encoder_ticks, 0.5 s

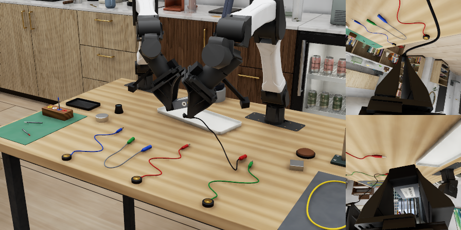R joints 46 34 69 56 58 -61, 359 88 100, -16 59 -79, -93 -37 -9, 48. L joints -9 25 70 64 49 -48, 502 281 159, 36 -61 -71, 76 63 -15, 8. Camera 1395 962 597, -71 -60 -37, -64 77 -1
2567,2431,2830,2687,2709,1349,48,1947,2337,2846,2776,2606,1503,8

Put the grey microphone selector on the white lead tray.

2566,2429,2833,2682,2705,1349,38,1962,2223,3064,2751,2496,1301,0
